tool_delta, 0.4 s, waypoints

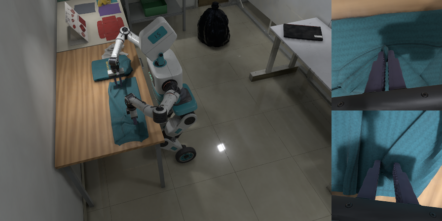R -478 1563 1668, 0 100 0, -97 0 -25, 26. L -307 1553 1250, -1 100 1, 25 1 -97, 7. Base. Camera 1580, -4 75 66, 100 5 0

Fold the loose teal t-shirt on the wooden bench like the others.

R500496501500500500483 L500500500499499500501 B499500500
